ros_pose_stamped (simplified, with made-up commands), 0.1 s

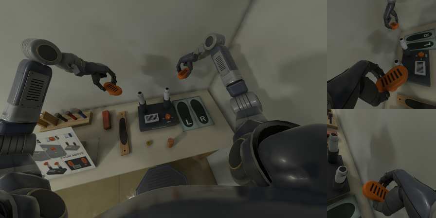R 632 -270 302, -1 0 -100, 81 59 0, 41, tips 16 17 124, 25 74 125, 6 73 126, -10 43 56, -22 42 51. L 545 155 367, -2 -1 -100, -66 75 0, 36, tips 15 -20 124, 24 -72 126, 6 -71 125, -10 -43 56, -22 -42 51. Base. Camera 104 -16 743, 54 -13 -83, -23 -97 0
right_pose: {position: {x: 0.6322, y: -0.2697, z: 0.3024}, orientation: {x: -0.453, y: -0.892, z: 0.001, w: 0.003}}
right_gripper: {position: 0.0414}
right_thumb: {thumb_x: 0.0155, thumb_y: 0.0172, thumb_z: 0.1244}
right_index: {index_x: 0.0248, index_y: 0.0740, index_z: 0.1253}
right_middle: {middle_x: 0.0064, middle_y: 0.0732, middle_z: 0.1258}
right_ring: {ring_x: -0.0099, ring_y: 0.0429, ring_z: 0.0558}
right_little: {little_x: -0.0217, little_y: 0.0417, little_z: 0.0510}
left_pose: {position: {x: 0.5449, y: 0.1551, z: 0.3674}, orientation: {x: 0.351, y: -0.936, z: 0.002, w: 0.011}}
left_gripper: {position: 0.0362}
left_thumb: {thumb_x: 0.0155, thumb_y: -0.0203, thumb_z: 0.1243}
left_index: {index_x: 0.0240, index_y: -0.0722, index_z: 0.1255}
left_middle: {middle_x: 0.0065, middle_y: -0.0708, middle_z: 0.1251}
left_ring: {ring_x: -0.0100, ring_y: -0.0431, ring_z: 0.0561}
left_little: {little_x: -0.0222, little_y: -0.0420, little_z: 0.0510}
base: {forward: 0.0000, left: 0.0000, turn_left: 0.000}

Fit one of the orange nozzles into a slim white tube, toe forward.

right_pose: {position: {x: 0.6320, y: -0.2698, z: 0.3027}, orientation: {x: -0.453, y: -0.892, z: 0.000, w: 0.003}}
right_gripper: {position: 0.0267}
right_thumb: {thumb_x: 0.0181, thumb_y: 0.0532, thumb_z: 0.1135}
right_index: {index_x: 0.0227, index_y: 0.0567, index_z: 0.1207}
right_middle: {middle_x: 0.0057, middle_y: 0.0564, middle_z: 0.1205}
right_ring: {ring_x: -0.0101, ring_y: 0.0432, ring_z: 0.0557}
right_little: {little_x: -0.0213, little_y: 0.0417, little_z: 0.0510}
left_pose: {position: {x: 0.5532, y: 0.1311, z: 0.3716}, orientation: {x: 0.276, y: -0.961, z: 0.003, w: 0.012}}
left_gripper: {position: 0.0214}
left_thumb: {thumb_x: 0.0189, thumb_y: -0.0549, thumb_z: 0.1124}
left_index: {index_x: 0.0218, index_y: -0.0532, index_z: 0.1205}
left_middle: {middle_x: 0.0058, middle_y: -0.0554, middle_z: 0.1199}
left_ring: {ring_x: -0.0101, ring_y: -0.0430, ring_z: 0.0560}
left_little: {little_x: -0.0216, little_y: -0.0416, little_z: 0.0509}
